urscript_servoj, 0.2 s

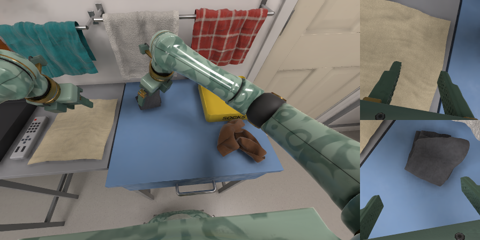R joints 73 5 -59 87 86 -108 51, 556 64 917, 27 33 -90, 77 -64 -1, 110. L joints 69 66 -57 123 92 -101 84, 511 307 925, 43 0 -90, 1 -100 0, 52. Torso joints 259. Base. Head -5 55. Camera 172 -6 1282, 57 -5 -82, -9 -100 0
servoj([1.2820, 0.0930, -1.0290, 1.5247, 1.5004, -1.8883, 0.8865]) # right
rq_move(0) # right
servoj([1.2065, 1.1444, -0.9953, 2.1399, 1.6107, -1.7641, 1.4644]) # left
rq_move(134) # left
set_torso([0.259])
set_base([0.000, 0.000, 0.0000])
set_head([-0.0871, 0.9611])

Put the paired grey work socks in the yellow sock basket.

servoj([1.2877, 0.0799, -1.0336, 1.5060, 1.4855, -1.8859, 0.9125]) # right
servoj([1.2061, 1.1447, -0.9951, 2.1395, 1.6105, -1.7632, 1.4635]) # left
set_base([0.000, 0.000, -0.0003])
